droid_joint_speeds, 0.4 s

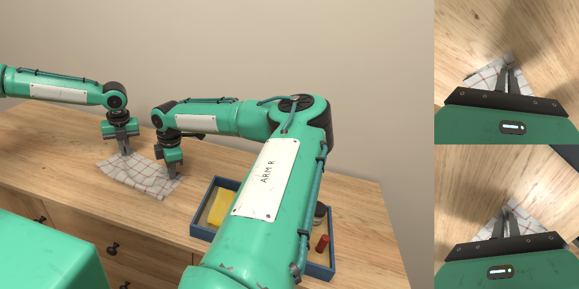R joints 100 10 -112 85 101 -71 -59, 597 23 16, 0 -1 -100, -76 -65 1, 11. L joints 97 39 -109 93 95 -75 -91, 632 217 20, 1 -1 -100, 60 -80 1, 7. Torso joints 527. Base. Camera 71 -267 561, 78 22 -58, 32 -95 7

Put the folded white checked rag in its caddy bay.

[0.00, 0.00, 0.00, 0.00, 0.00, 0.00, 0.00, 0.56, 0.00, -0.01, 0.00, 0.00, -0.01, -0.01, 0.01, 0.56, 0.000, 0.000, 0.000, 0.000]
